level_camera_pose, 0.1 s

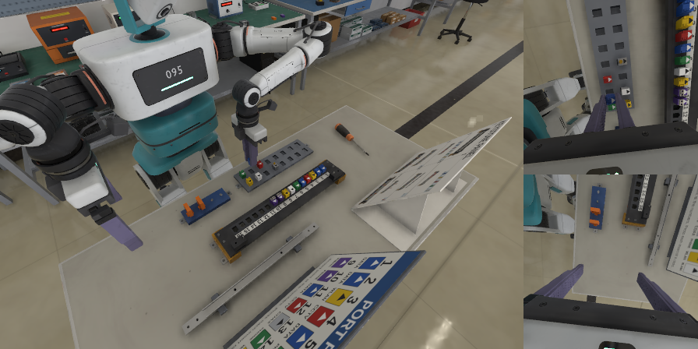R -297 431 247, 0 100 0, 61 0 -79, 128. L -48 602 582, 0 100 -1, 61 -1 -79, 21. Base. Camera 679, -1 76 65, 100 1 0
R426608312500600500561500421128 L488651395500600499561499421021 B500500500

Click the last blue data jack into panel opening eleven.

L490646390500600499561500421000
